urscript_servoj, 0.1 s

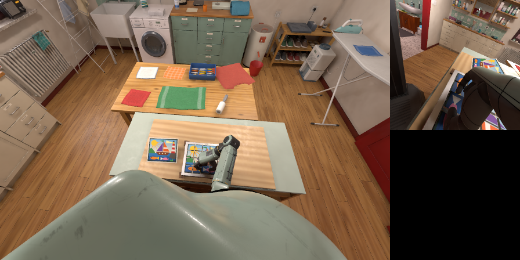R joints -26 11 77 34 -110 -94, 350 242 42, -20 -17 -97, -66 75 0, 24, tips 23 26 129, 23 85 131, 8 54 76, -14 51 67. Torso joints 783. Base. Head 46 55. Camera 80 52 952, 39 41 -82, 72 -69 0
servoj([-0.4552, 0.1976, 1.3439, 0.5957, -1.9123, -1.6473])
rq_move(201)
set_thumb([0.023, 0.026, 0.129])
set_index([0.023, 0.085, 0.131])
set_middle([0.008, 0.054, 0.076])
set_ring([-0.014, 0.051, 0.067])
set_torso([0.783])
set_base([0.000, 0.000, 0.0000])
set_head([0.8040, 0.9679])

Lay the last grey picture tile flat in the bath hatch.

servoj([-0.4575, 0.2009, 1.3212, 0.5876, -1.8966, -1.6550])
rq_move(235)
set_thumb([0.023, 0.036, 0.126])
set_index([0.024, 0.076, 0.127])
set_middle([0.008, 0.053, 0.076])
set_base([0.000, 0.000, -0.0002])
set_head([0.8023, 0.9678])
